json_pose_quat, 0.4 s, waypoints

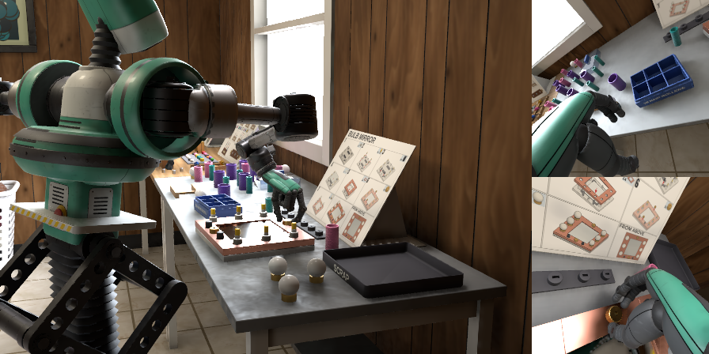R 527 -106 816, -1 0 -100, 35 -94 0, 28, tips 13 24 125, 25 68 126, 5 67 125, -10 42 57, -22 41 51. L 441 358 915, 1 -1 -100, -98 17 -1, 61, tips 15 -9 125, 24 -85 125, 6 -84 125, -10 -41 66, -21 -39 60. Base. Camera -628 -1108 1222, 72 67 -19, 68 -73 -1
{"right": {"position": [0.527, -0.106, 0.816], "rotation": [0.001, -0.984, -0.178, 0.004], "gripper": 0.028, "thumb": [0.013, 0.024, 0.125], "index": [0.025, 0.068, 0.126], "middle": [0.005, 0.067, 0.125], "ring": [-0.010, 0.042, 0.057], "little": [-0.022, 0.041, 0.051]}, "left": {"position": [0.441, 0.358, 0.915], "rotation": [0.001, -0.643, 0.766, -0.005], "gripper": 0.061, "thumb": [0.015, -0.009, 0.125], "index": [0.024, -0.085, 0.125], "middle": [0.006, -0.084, 0.125], "ring": [-0.010, -0.041, 0.066], "little": [-0.021, -0.039, 0.060]}, "base": [0.000, 0.000, 0.000]}

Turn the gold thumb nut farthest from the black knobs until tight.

{"right": {"position": [0.530, -0.108, 0.817], "rotation": [-0.002, -0.818, -0.576, 0.005], "gripper": 0.032, "thumb": [0.014, 0.023, 0.125], "index": [0.024, 0.070, 0.126], "middle": [0.006, 0.070, 0.125], "ring": [-0.010, 0.039, 0.064], "little": [-0.022, 0.039, 0.059]}, "left": {"position": [0.441, 0.357, 0.915], "rotation": [0.002, -0.642, 0.767, -0.004], "middle": [0.006, -0.085, 0.126]}, "base": [0.000, 0.000, 0.001]}
